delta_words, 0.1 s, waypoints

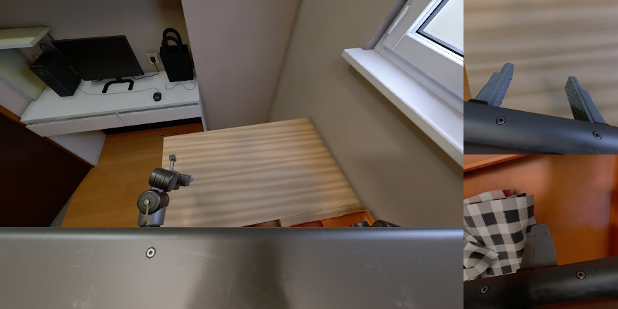R 545 800 43, 1 100 -3, -19 3 98, 0. L -233 699 300, 3 91 42, 98 5 -17, 70. Base. Head 0 58. Camera 844, 0 85 53, 100 0 0

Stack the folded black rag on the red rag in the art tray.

R left 14 down 6 near 13 tipaway 0 open 4 L right 0 tipaway 0 B500500500 E497500
